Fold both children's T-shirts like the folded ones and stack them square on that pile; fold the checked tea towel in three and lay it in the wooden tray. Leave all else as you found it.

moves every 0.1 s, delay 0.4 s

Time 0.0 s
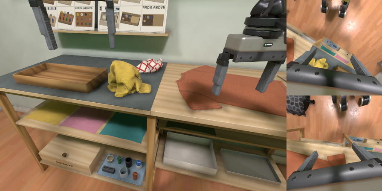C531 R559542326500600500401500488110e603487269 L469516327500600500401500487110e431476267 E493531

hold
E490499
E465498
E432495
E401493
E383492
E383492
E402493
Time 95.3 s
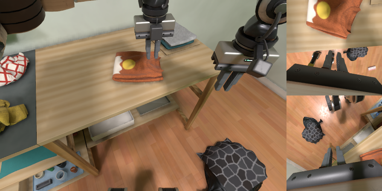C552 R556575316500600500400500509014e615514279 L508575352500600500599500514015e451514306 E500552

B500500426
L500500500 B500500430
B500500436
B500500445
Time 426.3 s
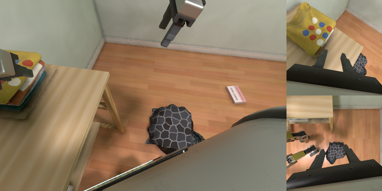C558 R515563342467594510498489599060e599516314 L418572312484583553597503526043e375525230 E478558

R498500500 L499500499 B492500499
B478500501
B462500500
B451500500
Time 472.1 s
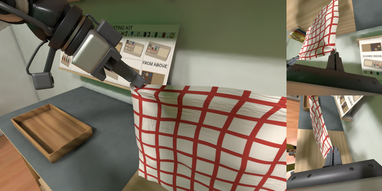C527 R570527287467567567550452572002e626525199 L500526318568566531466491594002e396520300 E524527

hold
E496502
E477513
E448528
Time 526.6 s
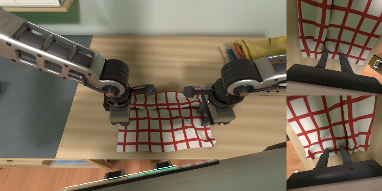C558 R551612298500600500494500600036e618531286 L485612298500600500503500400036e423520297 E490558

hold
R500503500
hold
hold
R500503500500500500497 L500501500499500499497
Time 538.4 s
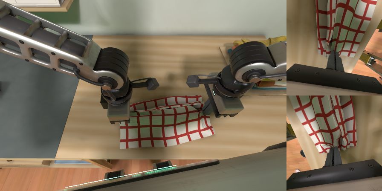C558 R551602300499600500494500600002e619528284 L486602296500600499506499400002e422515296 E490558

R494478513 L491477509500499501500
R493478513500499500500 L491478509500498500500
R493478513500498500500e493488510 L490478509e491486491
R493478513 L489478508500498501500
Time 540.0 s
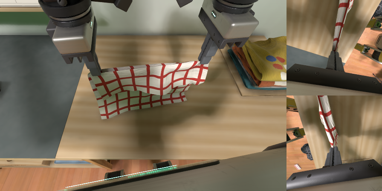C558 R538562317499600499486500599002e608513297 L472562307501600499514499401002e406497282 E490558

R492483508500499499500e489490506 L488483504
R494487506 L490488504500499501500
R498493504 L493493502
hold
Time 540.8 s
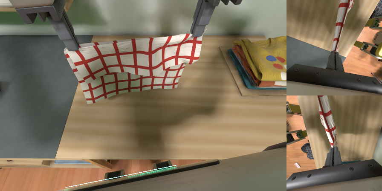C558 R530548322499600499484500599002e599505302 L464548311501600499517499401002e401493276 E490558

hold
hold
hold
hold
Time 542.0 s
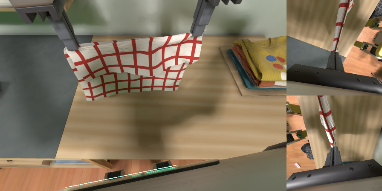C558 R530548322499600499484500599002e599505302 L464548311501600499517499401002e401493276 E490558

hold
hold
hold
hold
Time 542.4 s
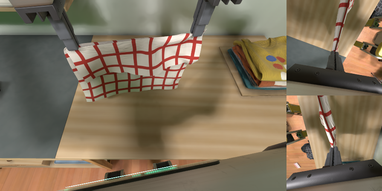C558 R530548322499600499484500599002e599505302 L464548311501600499517499401002e401493276 E490558

hold
hold
hold
hold
hold
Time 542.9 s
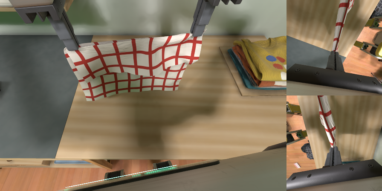C558 R530548322499600499484500599002e599505302 L464548311501600499517499401002e401493276 E490558

R501505501 L498506501
R501510501 L499510502500499502500
R501515502501500498500 L499514502
R501517503 L499517503500500502500e503502504
R500517503 L499518503
R500516504500500499500 L500516504499500501500
R500515507499499499500 L499515507498500501500
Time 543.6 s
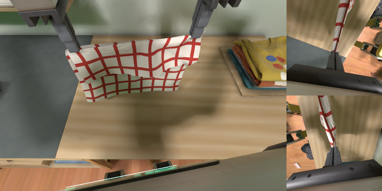C558 R530550322499600499484500599002e599505303 L464550311501600499517499401002e401493276 E490558

R499514511498500499500 L498514510498500501500
R499513513497500499500 L497513513498500500500
R498513514497500499500 L496513514498500500500
R498513514 L496513514498500500500
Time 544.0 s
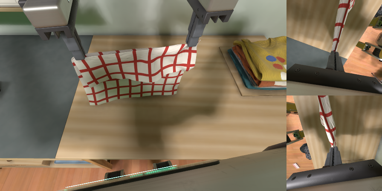C558 R530556323501600500483500599002e599508304 L465556312499600499517499401002e402495278 E490558

R499513514 L497512513
R499512513 L497512513
R499512514 L497512513
R499513514 L496513514
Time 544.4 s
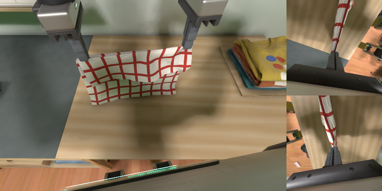C558 R529561328501600496483504598002e596511306 L464562317500600495517496402002e403499281 E490558

R499512514 L496513514
R499512514 L497512513
R499512514 L497512513
R499512514 L496512514
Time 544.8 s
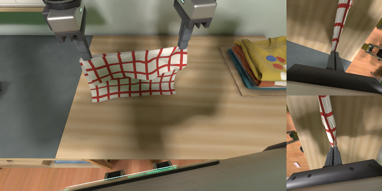C558 R528566334501600495483505598002e594513308 L463566322500600494517494402002e405502284 E490558

R499513514 L496512514
R499513513500500499500 L497513513
R499513513 L497513513
R499513513 L497513513
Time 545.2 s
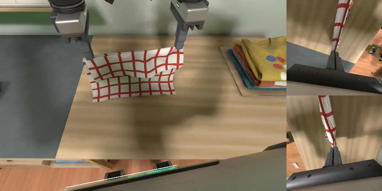C558 R527571339501600495483505598002e591515310 L462571328500600494517494402002e407505286 E490558

R499513514 L497513513
R499513514 L496513513
R499513513 L496513513
R499513513 L497513513
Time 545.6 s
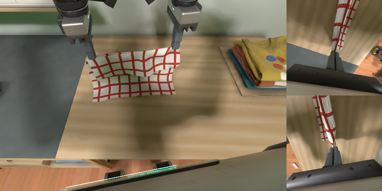C558 R526576344502600495483505598002e588517312 L461576333500600494517494402002e409508289 E490558

R499513513 L497513512
R500511511 L497511510
R500509508 L497508508
L498505505
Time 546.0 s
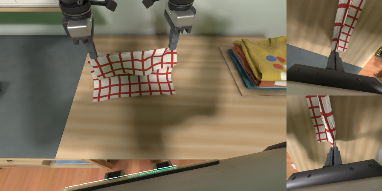C558 R525581350502600495483505598002e585520314 L460581339500600494517494402002e411512291 E490558

R502503502
hold
hold
hold
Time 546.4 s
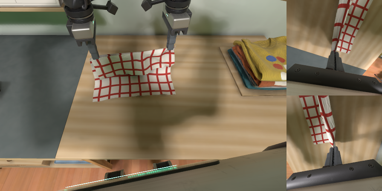C558 R524585354502600495483505598002e582522315 L459585343500600494517494402002e414515292 E490558

hold
R499504499501501500500 L496503501501501501500
R497507498502502500500e501497499 L494506502502502501500
R497510496503504500500e502499499 L493509502503503501500e496500498
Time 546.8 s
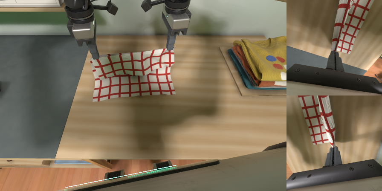C558 R524585354502600495483505598002e582522315 L459585343500600495517495402002e414515293 E490558

R496510494504504500500 L494510502504503501500e495499497
R498510492505503501500 L495509499505502501500e493498496
R500510491506502501500 L496509496506501501500
R501509490507501501500 L498508492507501501500
R502508489507500500500 L500508489507500501500
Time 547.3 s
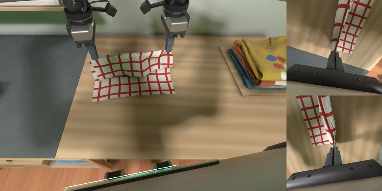C558 R523586354501600497485503599002e582521315 L458586344500600496515497401002e413515292 E490558

R502508489507500500500 L501508487507500501500
R503509489507500500500 L501508487506500501500
R503510489506500500500 L500508489506500501500
R502510490506500500500 L500509490507500502500
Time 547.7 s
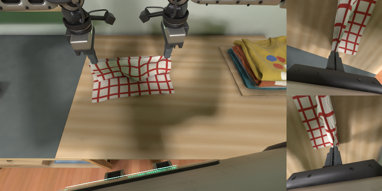C558 R522590350499600506489494599002e586522313 L457590342499600506512506401002e409514290 E490558

R502510490506500500500 L500509490507499502500
R502509490507500501500 L500509490506499501500
R502509491507500501500 L500509490506500501500
R502510491506500500500 L500510490507500501500
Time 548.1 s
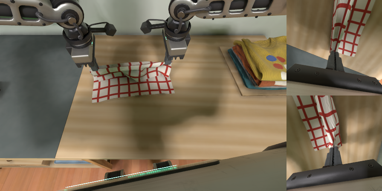C558 R523593345498599516489484598002e590523312 L458593337498599515511515402002e405513288 E490558

R502510490506501500500 L499510491507500501500
R502510490507501500500 L500510491506500501500
R502510490507500500500 L500509490506500501500
R502510490506500501500 L500509490507500501500
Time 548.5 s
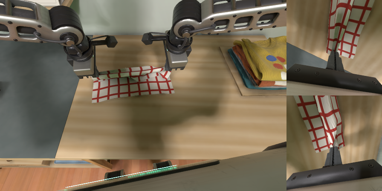C558 R523597341497597525489475596002e593525310 L458597333496597524512525404002e403513286 E490558

R502509491506500501500 L500509490507500502500
R502509491507500500500e500505499 L500510490506499502500e502506502
R502510490507500500500 L500510490506499501500e501505502
R502509490507500500500 L500509490507500501500
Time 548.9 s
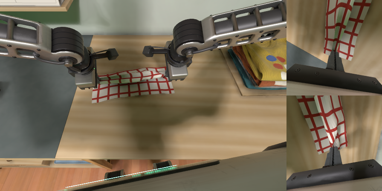C558 R524601337497594534489466593002e594527309 L458601329496594534511534407002e402515286 E490558

R502509490507500500500 L500509490507500501500
R502510490507500501500 L500509491507500501500
R502508492506500501500 L500508492505500501500
R502505494504501500500 L501506494504500501500
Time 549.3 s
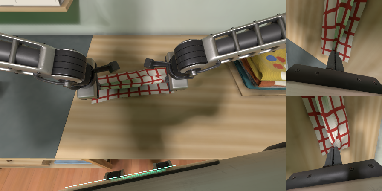C558 R524605332495590543489457590002e595530309 L459605325494590542511543410002e402518286 E490558

R501503496502501500500 L500503497
hold
L499501499
hold
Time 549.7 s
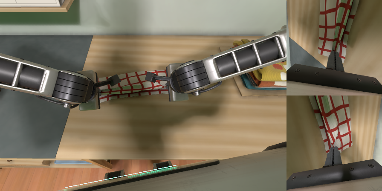C558 R525608329494586551490448585002e595535308 L459608321494586551510551415002e402523286 E490558

hold
R501501500501500500500 L500501498502500501500
R501501498503500500500 L500501497503500501500
R501502496505500500500 L500502495504500501500
R501502495506500500500 L500502494505500501500
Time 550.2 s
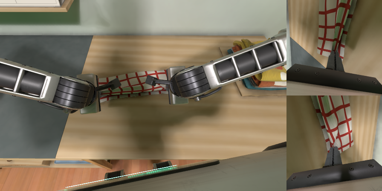C558 R525609328494585553491447584002e594536308 L459609320493585552510553416002e402524286 E490558

R501501495506500500500 L500502493506500501500
R501501495506500500500 L501501493506500501500
R501501496505500500500e496501503 L501501494506500501500
R501501497503500500500e493494506 L500501495504499500500
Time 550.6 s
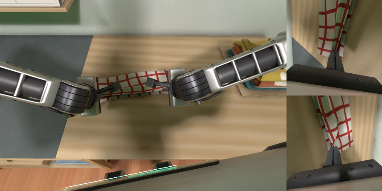C558 R525609327494583556491444582002e594537308 L459609319493583556510556418002e402525287 E490558

R501500499502500500500e494493505 L500501498502499500500
Re498497502
L500500500
R500500500
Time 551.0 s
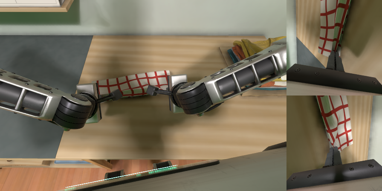C558 R525609325493578563491437577002e593539308 L460609316492578563509563423002e403529287 E490558

R500499500500500500514 L499499500500500500514
R500498498499500500500 L499498500498501500500
R500496496497500500500 L500496499496501500500
R500494494494500499500 L501494497495501499500e499487500
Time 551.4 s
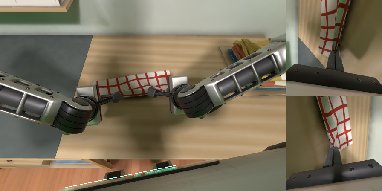C558 R525609324493577564491436576002e592537310 L460609316492576564509564424002e403530287 E490558

R500493492492500499500e501494499 L501494494493500499500e498486499
R500493492492500499500e504492499 L500493493491500499500
R501493493491500499500e504488499 L500493492491500499500
R501491495491500499500 L500492494491500499500
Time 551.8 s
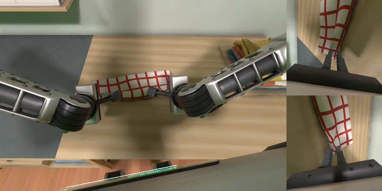C558 R525608324493578562491437577016e592536309 L460608316492578562509562422016e402528287 E490558

R501492497490500499500 L500492497490500499500
R501491498490500499500 L499490499490500499500
R502491499490500499500 L499490499490500499500
R502491499490500499500 L498491499490500499500
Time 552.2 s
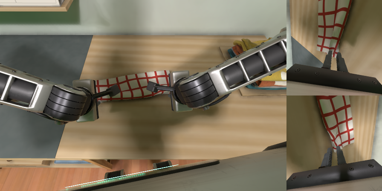C558 R525605320494585552490447584016e594532309 L460605313494585552510553416016e401522286 E490558

R502491500491500499500 L499491499491500499500
R502490501491500499500 L499491500491500499500
R502490501492500499500 L498490501492500499500
R501491502492500499500 L498490502492500499500
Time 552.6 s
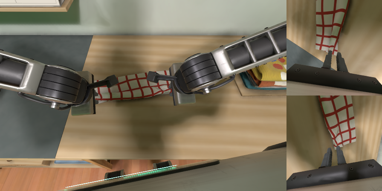C558 R526602319496592539489460591016e596527308 L460602312495592539510539409016e400516284 E490558

R501491503492500499500 L498491502492500499500
R502490504492500499500 L497491503492500499500
R502490504492500499500 L497491503492500499500e501491498
R501492503493500499500 L498492503493500499500e501493499
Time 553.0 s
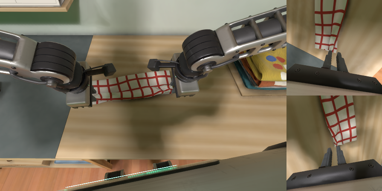C558 R527597319497596527489473596016e598523307 L459597312497596527511527404016e398512282 E490558

R501495502495500500500 L499494503495500499500
R500497502498500500500 L499497501
hold
hold
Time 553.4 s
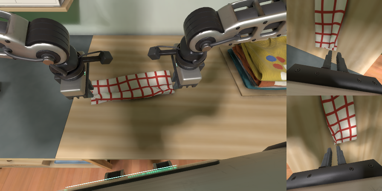C558 R527594321498599516488484598016e598520306 L458594312498599516511517402016e398509281 E490558

hold
R498502505499500500524 L502503506499500500524
R494505510498500499500 L505506512498499500500
R491509515496499499500 L508510517497499500500
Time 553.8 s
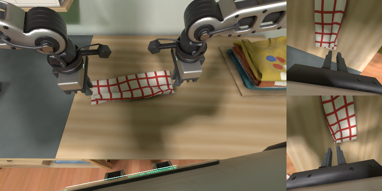C558 R528592322499599510488489599016e598520307 L458592313499599510511510401016e398508280 E490558

R489511516496498499500e485502510 L509512519496499500500
R490513515496499500500e485503509 L508514517496498500500
R490514513496499500500 L507515514497498500500
R492516508496499500500 L505516509497499500500
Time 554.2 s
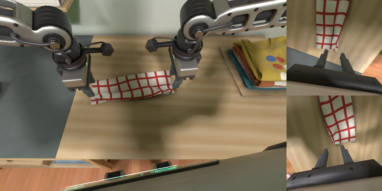C558 R526593325500600508488492599040e596520308 L459593317499600508512508401040e399509282 E490558

R493518504497499500500 L504517505497499500500
R495520502 L502519503
R495521501 L502520502
R496518501 L501517501
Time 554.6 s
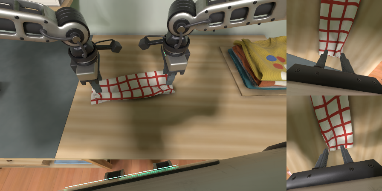C558 R522598330500600503486498599040e589522312 L462598323499600503514503401040e406514288 E490558

R497514500 L500513500
R499508499 L500507500
hold
hold
